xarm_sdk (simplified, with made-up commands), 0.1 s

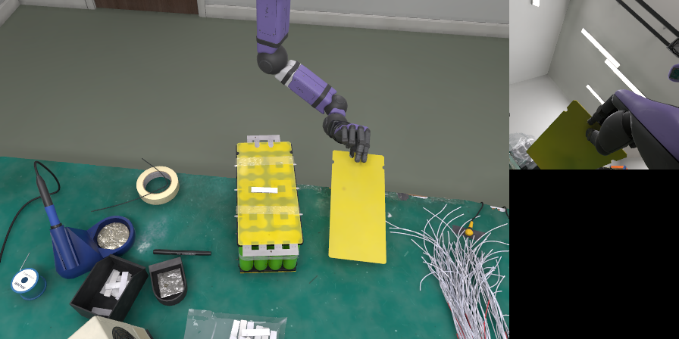R 372 252 96, 100 1 -6, 5 22 97, 0, tips 15 42 121, 22 54 121, 6 51 122, -7 29 64, -16 31 57. Base. Camera 1039 46 883, -61 -6 -79, -11 99 1
arm.set_servo_cartesian([371.6, 252.0, 95.5, 93.3, 12.9, 91.6])
arm.set_gripper_position(0)
arm.move_thumb(15.2, 42.1, 120.6)
arm.move_index(22.2, 54.1, 120.9)
arm.move_middle(5.7, 50.6, 121.9)
arm.move_ring(-7.5, 28.9, 64.4)
arm.move_little(-16.3, 30.9, 56.6)
base.move(0.0, 0.0, 0.0)

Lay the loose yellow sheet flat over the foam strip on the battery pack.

arm.set_servo_cartesian([371.7, 252.1, 116.3, 93.1, 12.9, 91.5])
arm.move_thumb(20.2, 77.3, 97.3)
arm.move_index(19.3, 35.0, 112.0)
arm.move_middle(4.4, 32.2, 109.7)
arm.move_ring(-7.8, 29.2, 62.6)
arm.move_little(-15.7, 30.9, 57.6)
base.move(0.0, -0.2, 0.0)
